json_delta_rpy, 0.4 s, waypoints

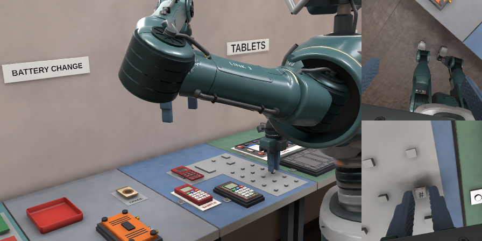R 275 -430 846, -1 1 -100, -44 -90 0, 21. L 327 202 1211, -1 0 -100, 0 -100 0, 110. Base. Camera -45 920 1401, 45 -86 -26, -89 -45 -4

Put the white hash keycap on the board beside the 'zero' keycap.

{"right": {"position": {"x": 0.4, "y": 0.0, "z": -0.4}, "grip": 0.09}, "base": {"forward": 0.0, "left": 0.2, "turn_left": 0.0}}
